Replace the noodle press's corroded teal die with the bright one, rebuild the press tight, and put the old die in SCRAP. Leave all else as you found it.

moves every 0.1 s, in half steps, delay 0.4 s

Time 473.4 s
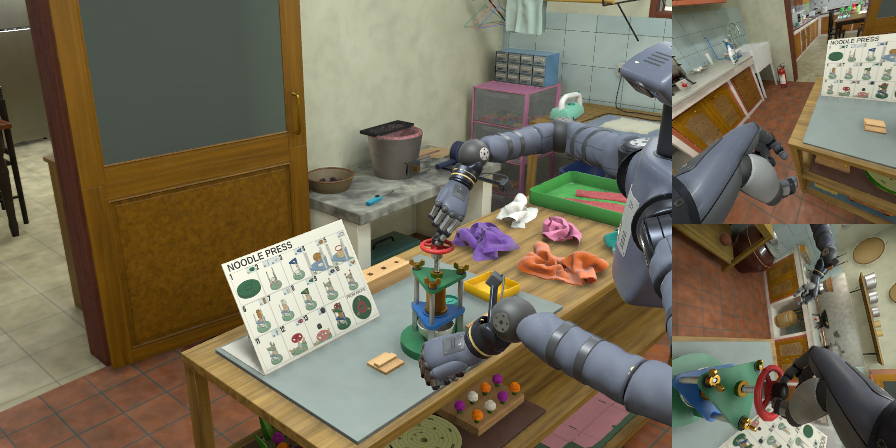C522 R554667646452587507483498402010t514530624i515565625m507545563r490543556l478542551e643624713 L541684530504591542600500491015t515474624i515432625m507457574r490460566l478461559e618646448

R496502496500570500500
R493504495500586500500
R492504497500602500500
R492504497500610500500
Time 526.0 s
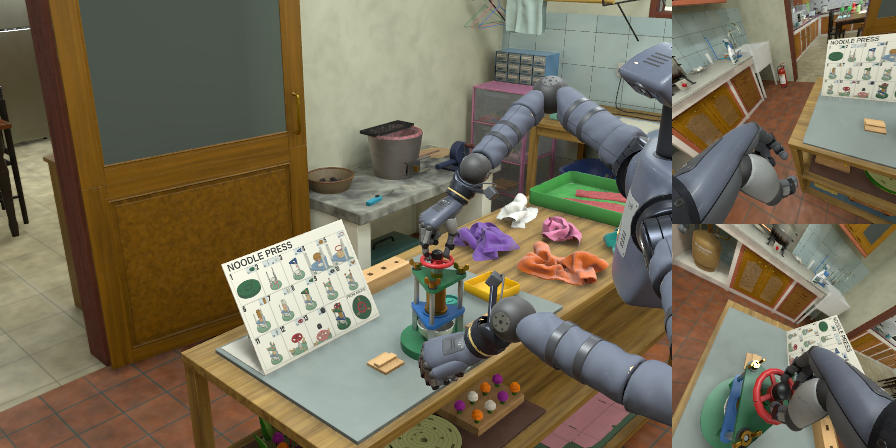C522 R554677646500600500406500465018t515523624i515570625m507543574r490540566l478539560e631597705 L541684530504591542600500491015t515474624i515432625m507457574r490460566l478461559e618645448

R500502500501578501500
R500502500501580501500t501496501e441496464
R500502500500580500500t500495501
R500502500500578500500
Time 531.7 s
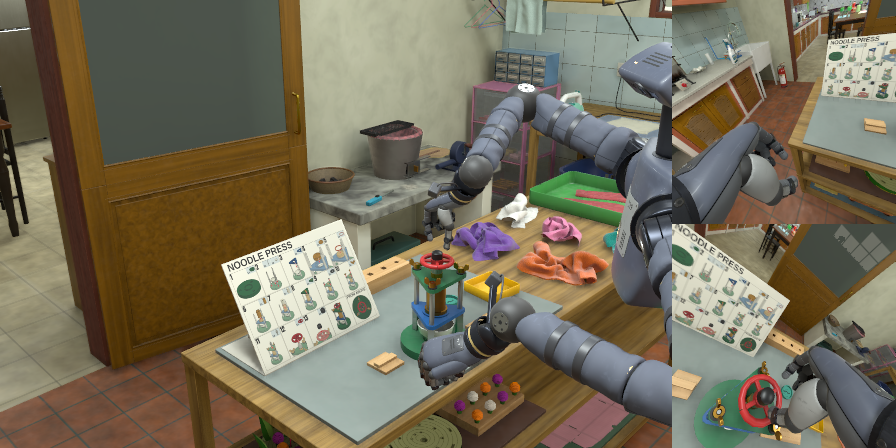C522 R555669650500600500444500583034t515514625i515581626m506544574r490540566l479539560e611598692 L541684530504591542600500491015t515474624i515432625m507457574r490460566l478461559e618645448

R529568590500450500500e620570548
R526576584501454501500e604566530
R525582579501458501500e588558518
R523588571500462500500e558546508
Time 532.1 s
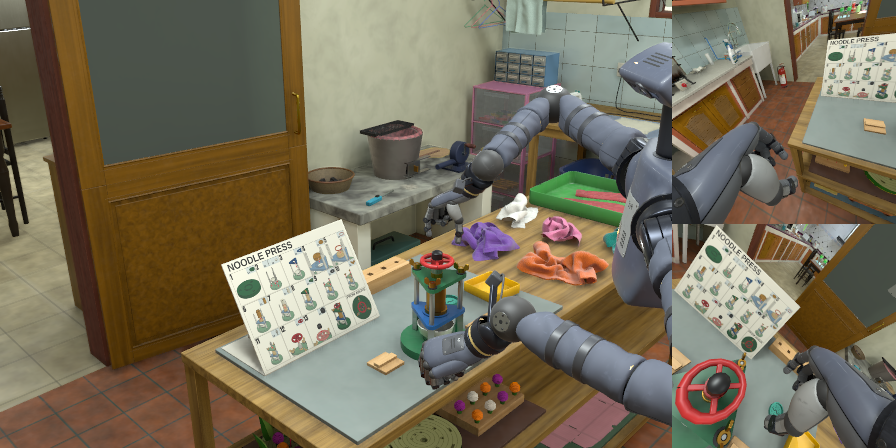C522 R561675670500600500418500558045t515506625i515588626m506544574r490540566l479539560e634603708 L541684531504591542600500491015t515474624i515432625m507457574r490460566l478461559e618645448

R519594563500468500500e537536505
R515600553501472501500
R512600543501476501500
R508592530499484501500
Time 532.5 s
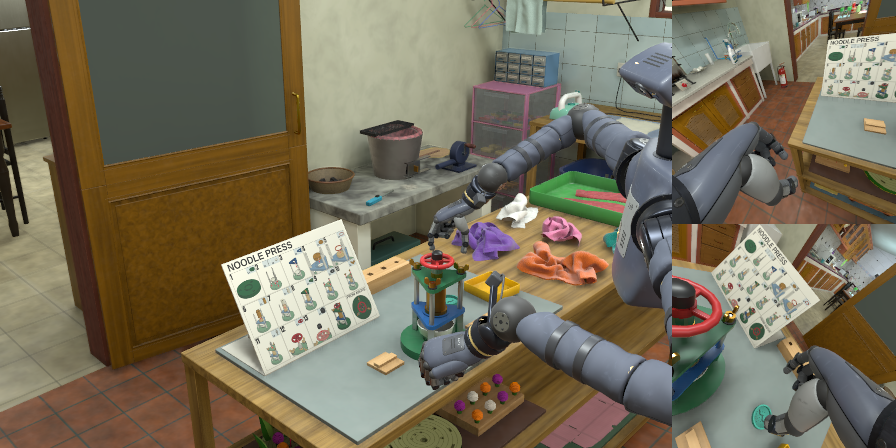C522 R567693688500600500404500527045t515506625i515588626m506544574r490540566l479539560e657617716 L541684530504591542600500491015t515474624i515432625m507457574r490460566l478461559e618645448

R505582517499490501500
R504566510500494500500
R501550504
R501536501
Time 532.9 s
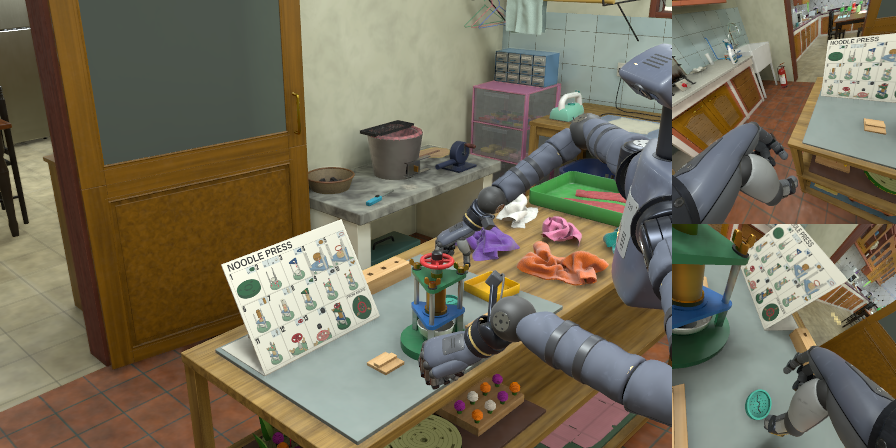C522 R570715699500600500400500507045t515506625i515588626m506544574r490540566l479539560e660623716 L541684530504591542600500491015t515474624i515432625m507457574r490460566l478461559e618646447

R501524501
R500510500
R499502499
hold
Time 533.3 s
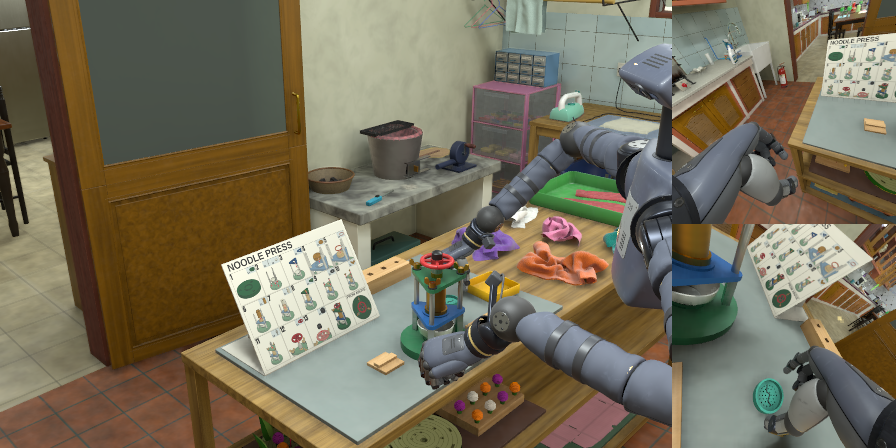C522 R571729701500600500400500503045t515506625i515588626m506544574r490540566l479539560e655628715 L541684530504591542600500491015t515474624i515432625m507457574r490460566l478461559e618646447

hold
hold
hold
hold
hold
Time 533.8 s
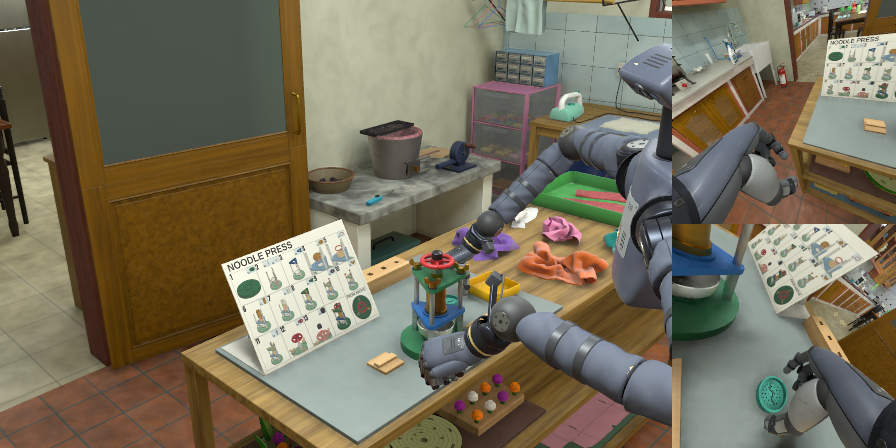C522 R571731701500600500400500503045t515506625i515588626m506544574r490540566l479539560e654630715 L541684530504591542600500491015t515474624i515432625m507457574r490460566l478461559e618646447

R500498500
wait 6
R499514499500498503500
R500528497501498504500
R501528499
R501518501
hold
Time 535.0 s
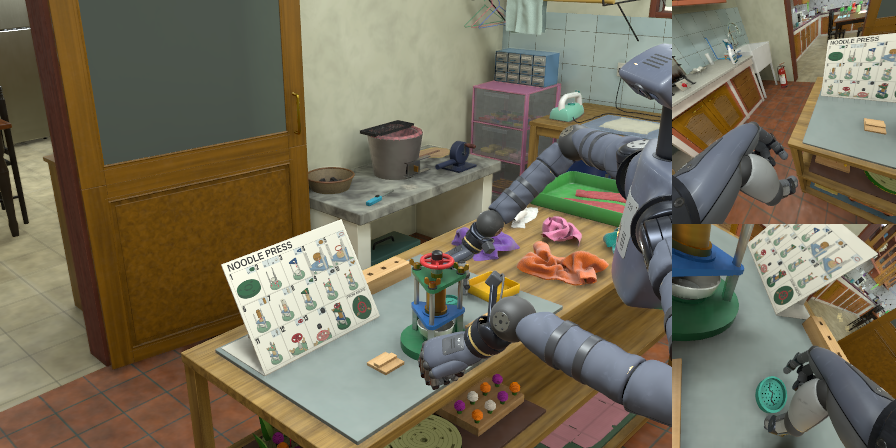C522 R571731701500600500400500503045t515506625i515588626m506544574r490540566l479539560e654630715 L541684530504591542600500491015t515474624i515432625m507457574r490460566l478461559e618646447

R500502500
hold
hold
Rt501502500i500497500
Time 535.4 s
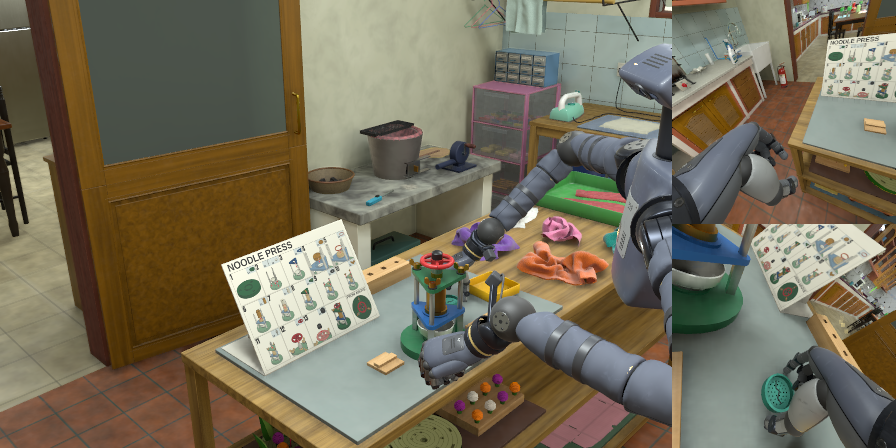C522 R570736701498600500400498502045t515506625i515588626m506544574r490540566l479539560e653635714 L541684530504591542600500491015t515474624i515432625m507457574r490460566l478461559e618646447

Rt501503500
Ri500497500
Rt500503500i500496500
Rt500503500
Rt500503500i500496500
Rt500503500i500496500
Rt500503500i500495500
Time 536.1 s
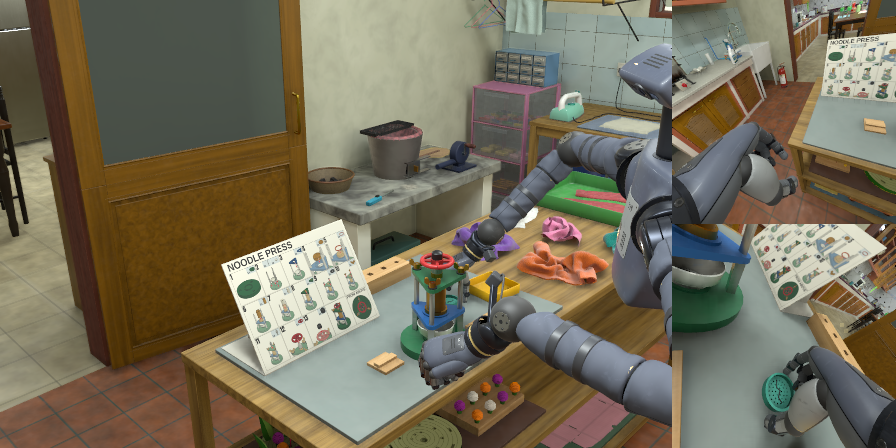C522 R571736701498600500400498502042t515507625i515584626m506544574r490540566l479539560e653635714 L541684530504591542600500491015t515474624i515432625m507457574r490460566l478461559e618646447

Rt500503500i500501500
Rt500504500
hold
Rt500504500
Rt500505500
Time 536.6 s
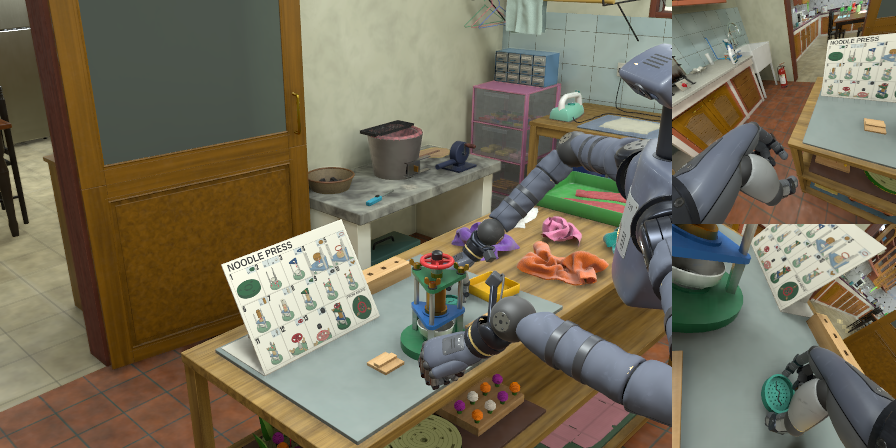C522 R571736701498600500400498502037t515509625i515579626m506544574r490540566l479539560e653635714 L541684530504591542600500491015t515474624i515432625m507457574r490460566l478461559e618646447

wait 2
Rt500504500
Rt500504500
Rt500504500
Rt500504500
hold
Rt500504500i500501500
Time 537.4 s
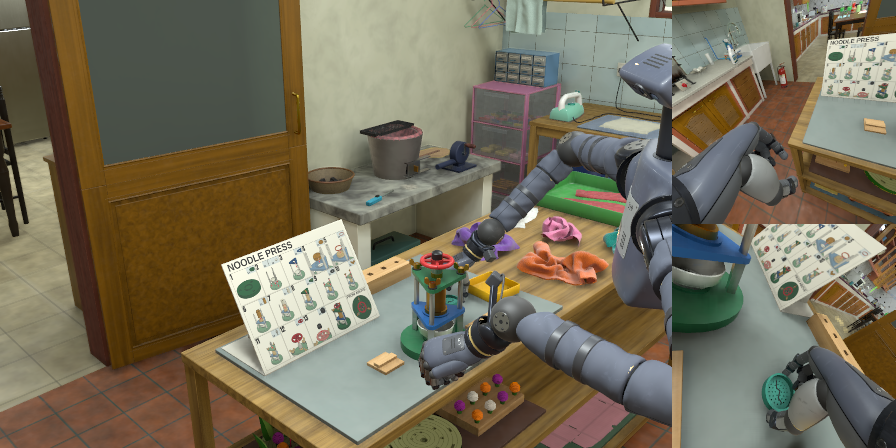C522 R571736701498600500400498502035t515513625i515582626m506544574r490540566l479539560e653635714 L541684530504591542600500491015t515474624i515432625m507457574r490460566l478461559e618646447

hold
Rt500504499i500496499
Rt501510499i501489499m500500497r500500498l500500498
Rt501517497i501483498r500500497l501500497
Rt501518497i501484498m500500497
R499498501t501520497i501483498m500500497r500500497l501501497
R499490501m500500497r500500497
R500480500m500500497l500500498
R510466502499502501500i502482497m500500497r500500497l500500498
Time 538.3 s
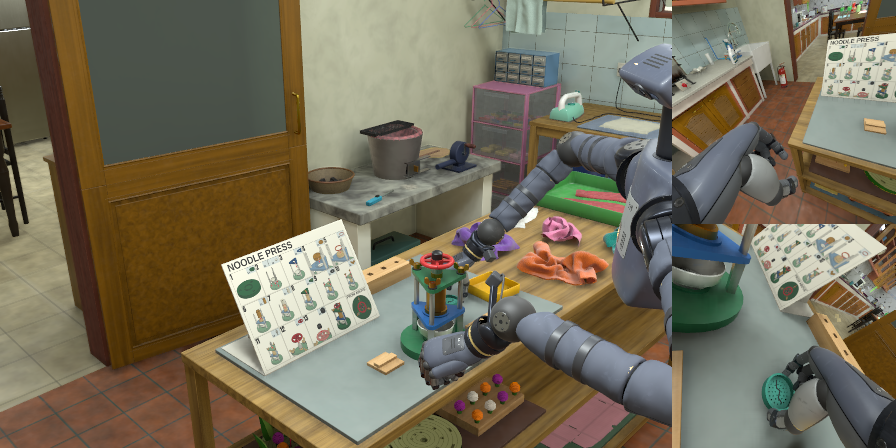C522 R571736701498600500400498502032t515515624i515579625m506544572r490540564l479539557e653635714 L541684530504591542600500491015t515474624i515432625m507457574r490460566l478461559e618646447

R521452508
R547452523500506500500m500500497r500501497l500501498
R572462533501508499500e581472503
R584476538500508500500m500500497l500501498e585476499
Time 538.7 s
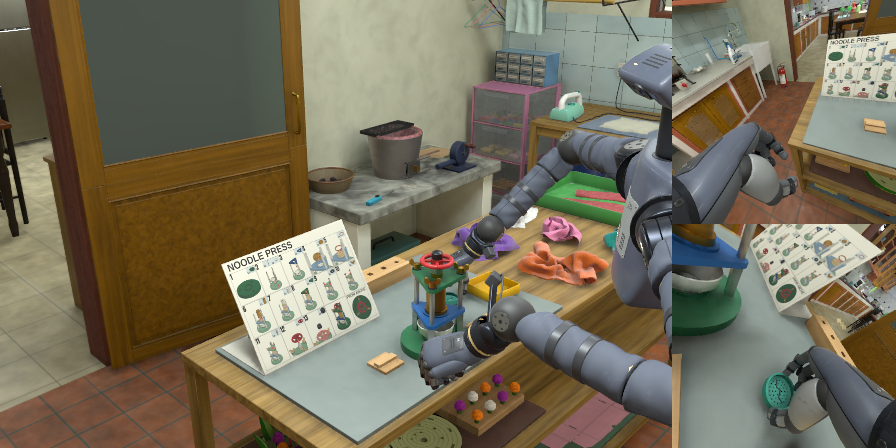C522 R570733701498600500400498503031t515516625i515580626m506544568r490540561l479540555e654633715 L541684530504591542600500491015t515474624i515432625m507457574r490460566l478461559e618646447

R585486539500510500500m500501498r500501499e587482492
R576494534500510500500
R565500528500508500500
R551506524r499501499
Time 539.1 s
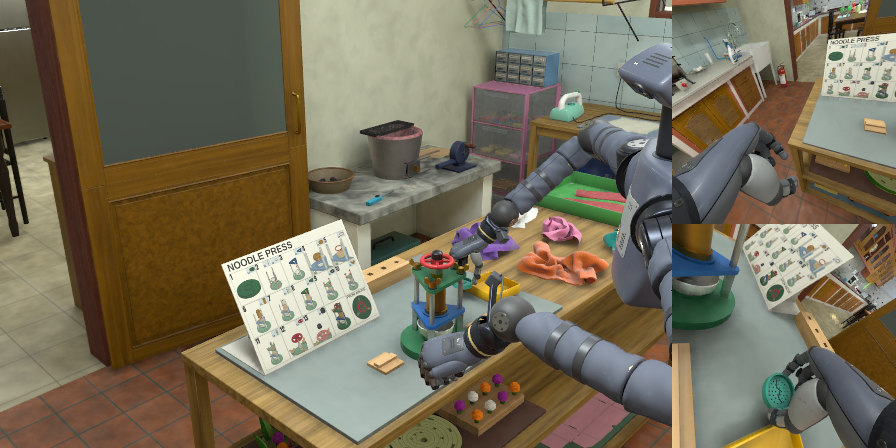C522 R582724707498600501400498507031t515516625i515580625m506544565r490541558l479541552e667627716 L541684530504591542600500491015t515474624i515432625m507457574r490460566l478461559e618645448

R540510518499504499500
R522512510
R508512503
R500508500
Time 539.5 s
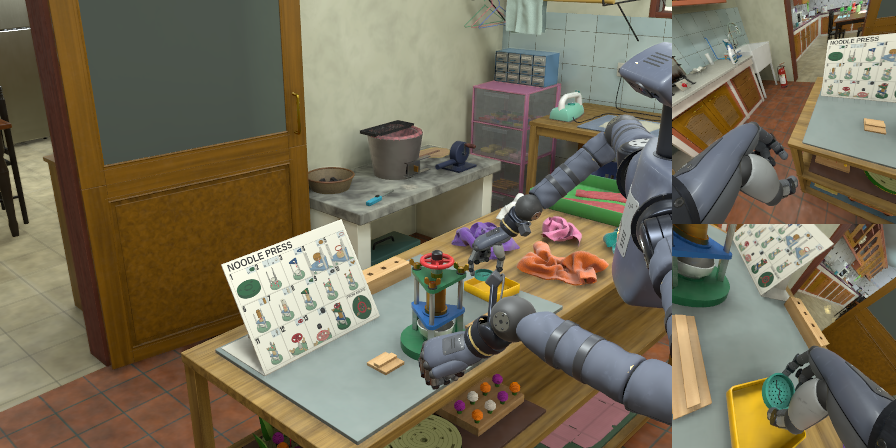C522 R599723714497600501401497514032t515516625i515580625m506545563r490542557l478541551e684624714 L541684530504591542600500491015t515474624i515432625m507457574r490460566l478461559e618645448

hold
hold
hold
R503510497503500500500
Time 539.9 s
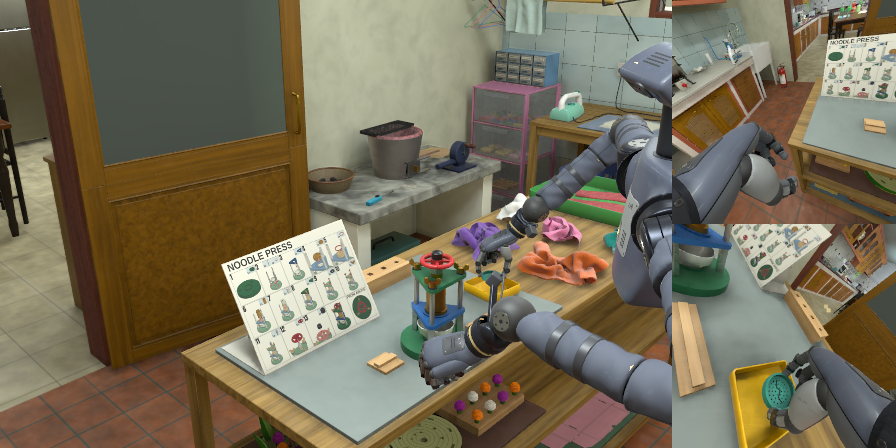C522 R603726716498600500401498515032t515516625i515580625m506545563r490542556l478541551e687624713 L541684530504591542600500491015t515474624i515432625m507457574r490460566l478461559e618645448

R503522495
R502530493
R505532493
R503526497
R501518499
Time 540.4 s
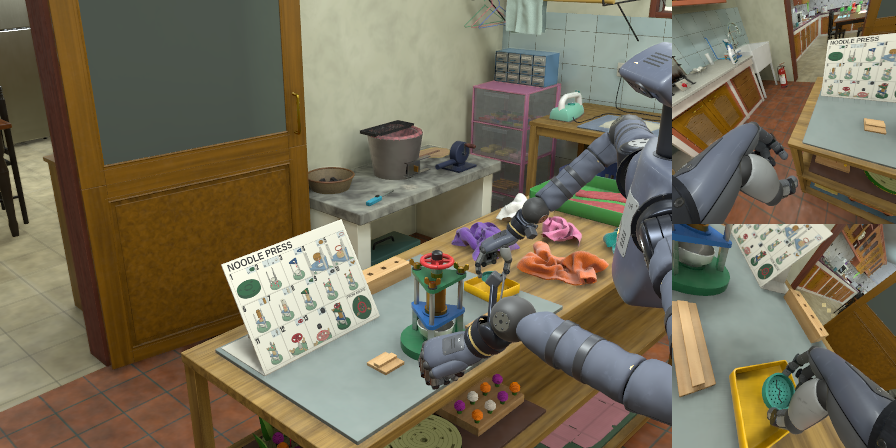C522 R603727716498600501401498515032t515516625i515580625m506545563r490542556l478541551e686624713 L541684530504591542600500491015t515474624i515432625m507457574r490460566l478461559e618645448

R501512499
R500508500
hold
hold
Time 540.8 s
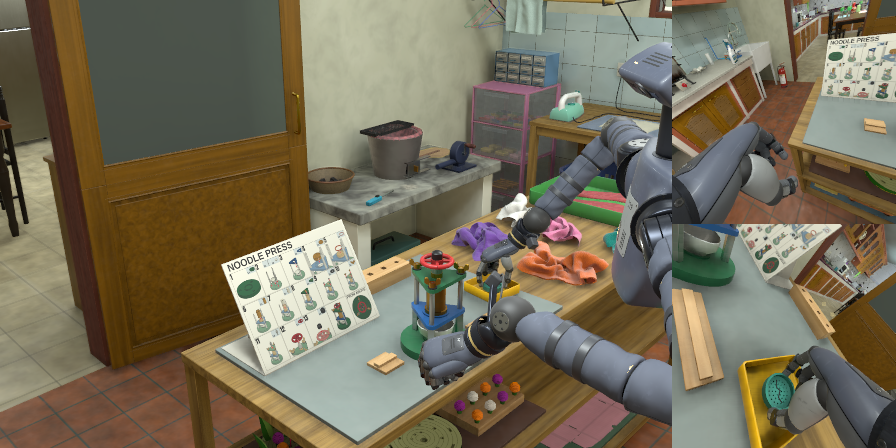C522 R604733715498600502401498515032t515516625i515580625m506545563r490542556l478541551e681625714 L541684530504591542600500491015t515474624i515432625m507457574r490460566l478461559e618645448

hold
R500502500t501509499i501491499
Rt501500500i500499500
Rt500499500i500501500
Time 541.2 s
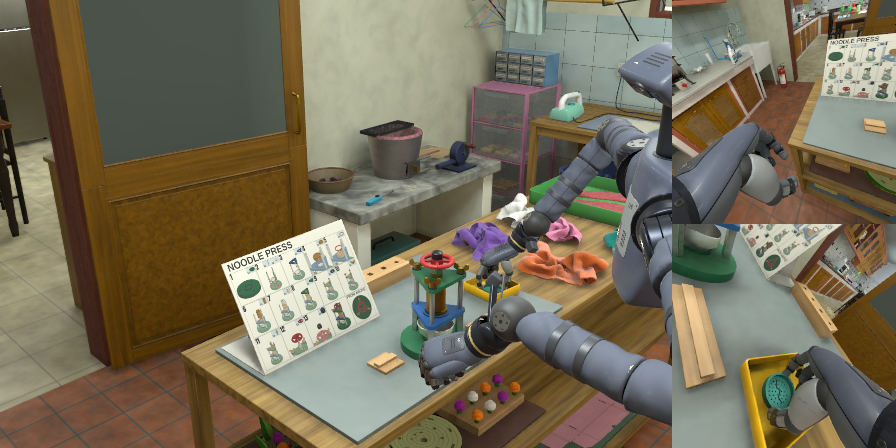C522 R604735715498600502401498515032t515516625i515580625m506545563r490542556l478541551e679626715 L541684530504591542600500491015t515474624i515432625m507457574r490460566l478461559e618645448

Rt500497500i500502500
Rt500496500i500503500
Rt500491500i500506500m500499503r500499502l500499502
R503500500t501490500m500500506r501497503l500499504
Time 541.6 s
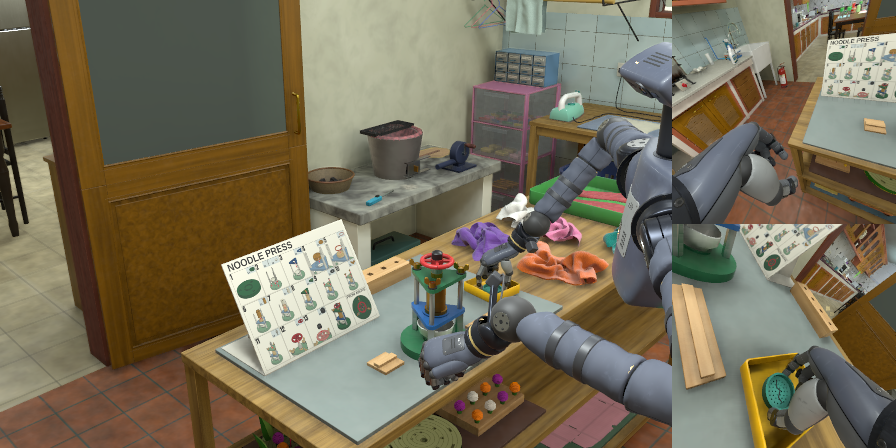C522 R603735715498600502401498515032t515515624i515581625m506545563r490542556l478541551e679626715 L541684530504591542600500491015t515474624i515432625m507457574r490460566l478461559e618645448

Rt501489500i500502500m500500506r500499506l500499503
Rm500500506r500500504l501499505
Ri500499500m500499505r500500503l501499504
R500492500m500499504r500500502l501499504
R500478500t500499500r500500502l500500502
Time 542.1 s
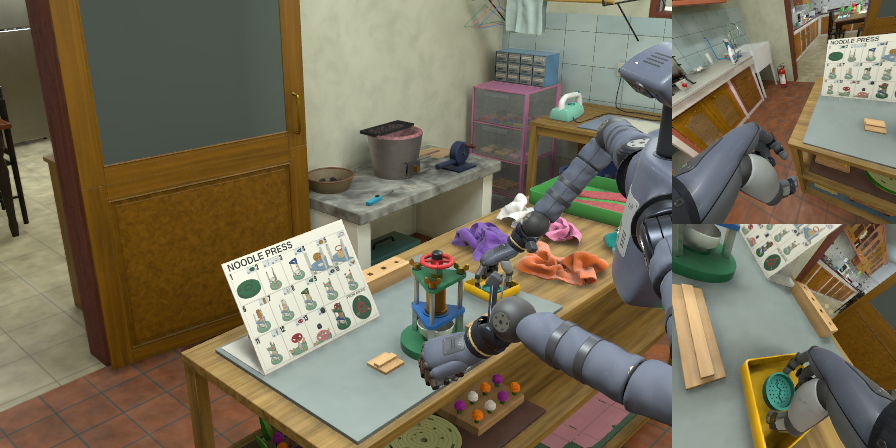C522 R603735715498600502401498515041t515510624i515587625m506544566r490541558l478540553e679626715 L541684530504591542600500491015t515474624i515432625m507457574r490460566l478461559e618645448

R500462500t500503500r500500502
R500452500m500500501r500500502
R500444500t500504500r500500502
R500434500e542480487 Le501500499
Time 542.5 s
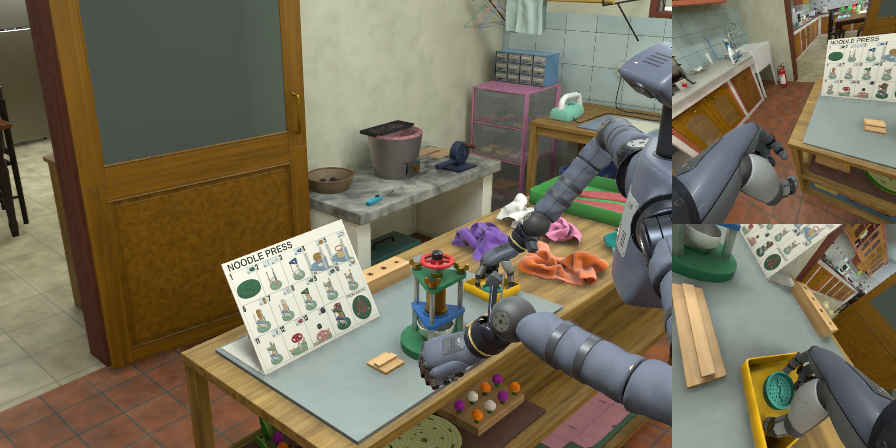C522 R604735715498600502401498515047t515503624i515587625m506543573r490540563l479539558e679626714 L541684530504591542600500491015t515474624i515432625m507457574r490460566l478461559e618645448

R499422499
R500410497
R499404499
R500414500
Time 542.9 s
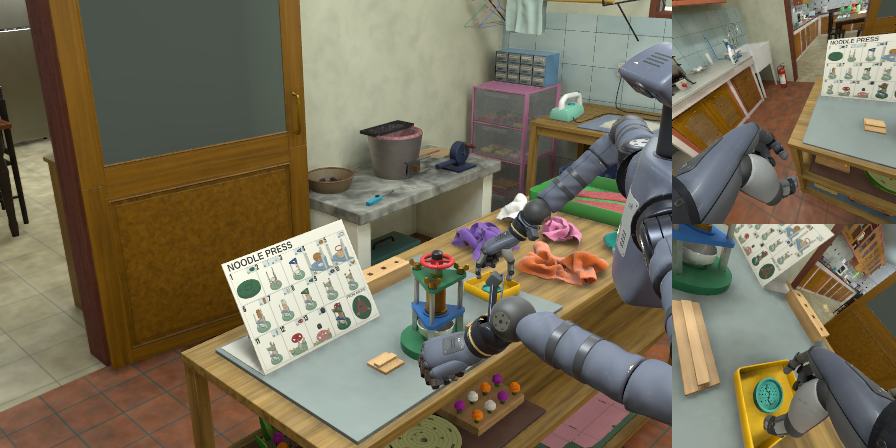C522 R604725715498600502401498516044t516506624i515587625m506543574r490540566l478539559e688624712 L541684530504591542600500491015t515474624i515432625m507457574r490460566l478461559e618645448

R500426500
R499442501
R497456500
R500468500
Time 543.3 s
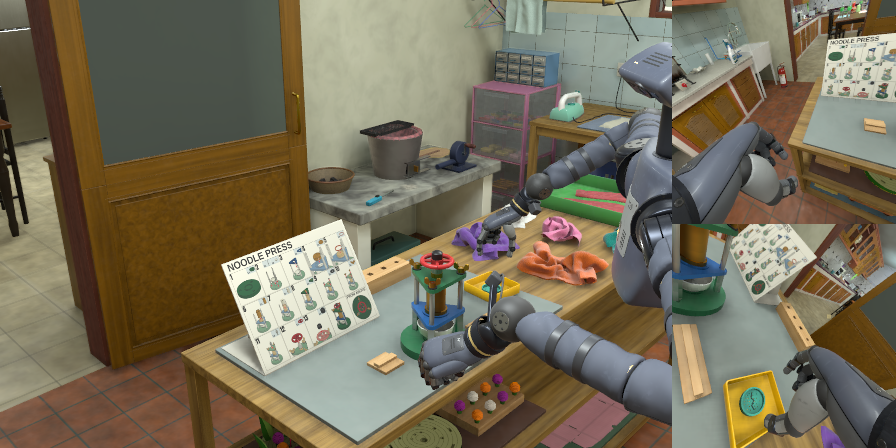C522 R604705715498600502401498515043t515507624i515587625m506543574r490540566l478539559e698619709 L541684530504591542600500491015t515474624i515432625m507457574r490460566l478461559e618645448

R500480500
R500492500
hold
hold
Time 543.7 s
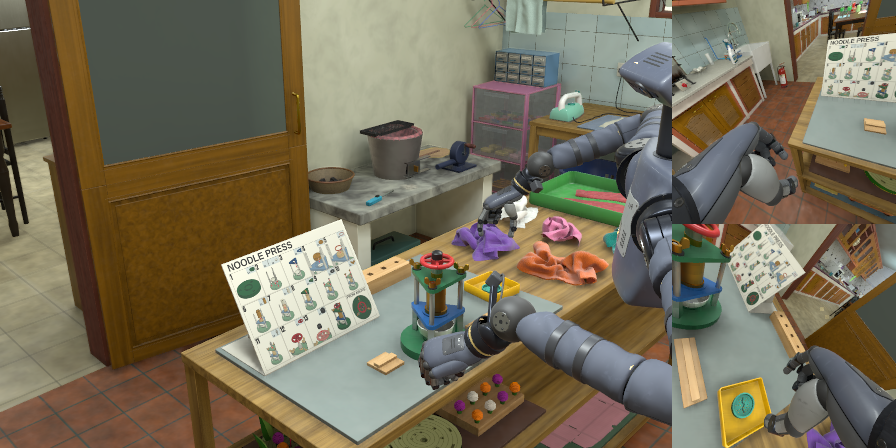C522 R603692715498600502401498515043t515507624i515587625m506543574r490540566l478539559e703616706 L541684530504591542600500491015t515474624i515432625m507457574r490460566l478461559e618645448

hold
hold
hold
hold
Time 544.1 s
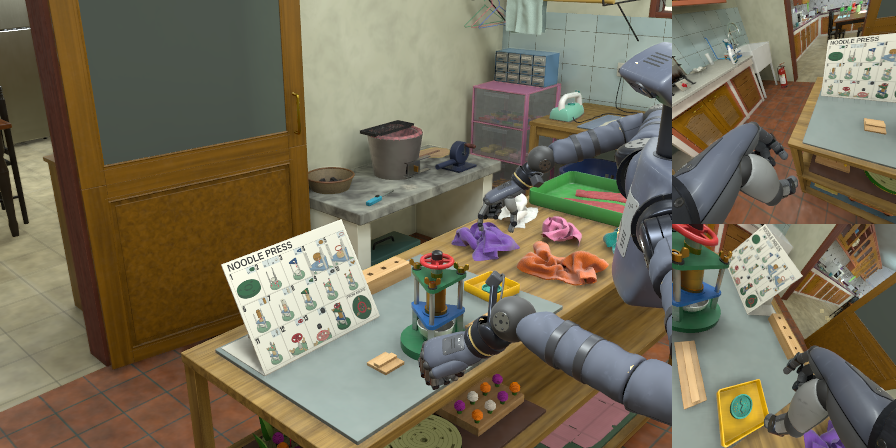C522 R603689715498600502401498515043t515507624i515587625m506543574r490540566l478539559e704616706 L541684530504591542600500491015t515474624i515432625m507457574r490460566l478461559e618645448

hold
hold
hold
hold
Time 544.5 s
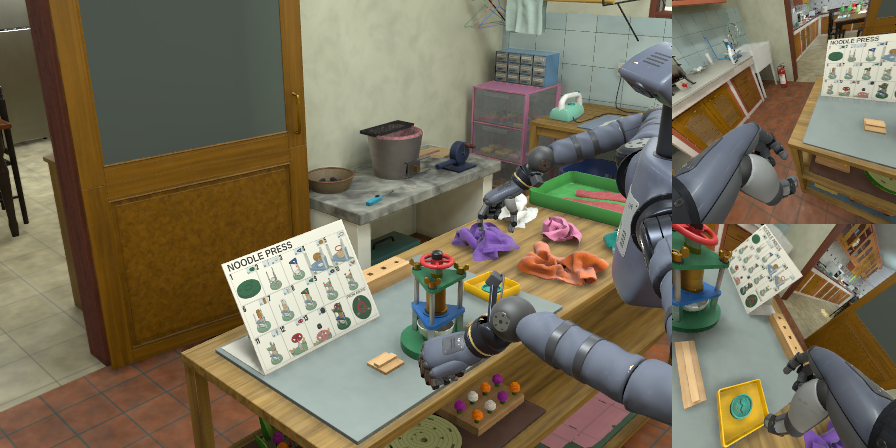C522 R603689715498600502401498515043t515507624i515587625m506543574r490540566l478539559e704616706 L541684530504591542600500491015t515474624i515432625m507457574r490460566l478461559e618645448

hold
hold
hold
hold
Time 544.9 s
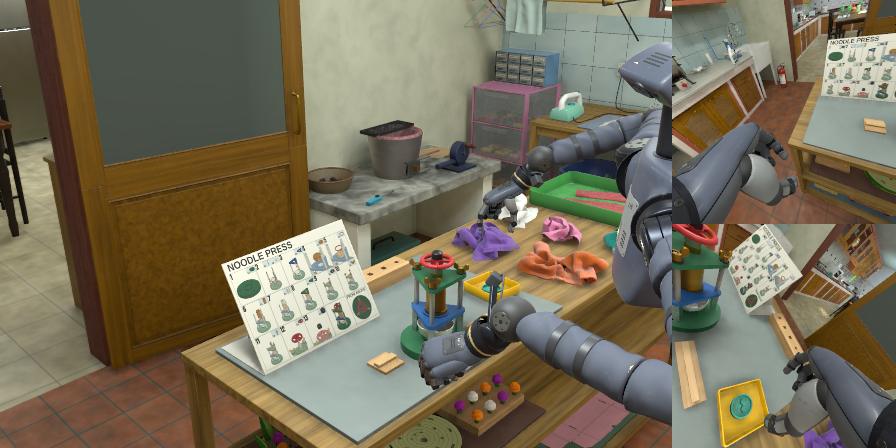C522 R603689715498600502401498515043t515507624i515587625m506543574r490540566l478539559e704616706 L541684530504591542600500491015t515474624i515432625m507457574r490460566l478461559e618645448

done
